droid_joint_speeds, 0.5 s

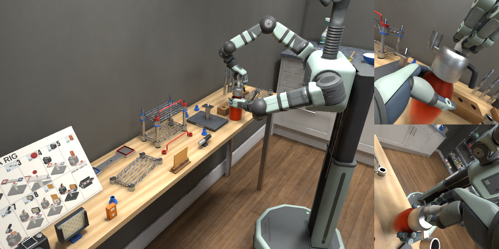R joints 127 10 17 80 65 -79 136, 439 -263 226, 1 -1 -100, -99 15 -1, 21, tips 13 20 105, 18 55 106, 3 53 106, -10 48 103. L joints 66 -8 57 79 -35 46 -23, 450 -268 119, 14 -95 -27, -99 -14 -1, 70, tips 13 3 105, 18 -81 107, 4 -78 107, -10 -81 103. Torso joints 837. Base. Camera 428 1490 914, 16 -86 -49, -98 -18 1

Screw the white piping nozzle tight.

[0.22, -0.53, -0.27, 0.43, -0.42, 0.44, -0.88, 0.60, -0.002, -0.016, 0.003, 0.000, 0.015, 0.000, 0.000, 0.015, 0.001, 0.000, 0.019, 0.000, 0.00, -0.01, 0.00, -0.01, 0.01, 0.00, 0.00, 0.32, 0.002, 0.000, -0.001, -0.002, -0.001, -0.002, 0.000, 0.000, 0.000, 0.000, 0.000, 0.000, 0.000, 0.000, 0.000, 0.000]
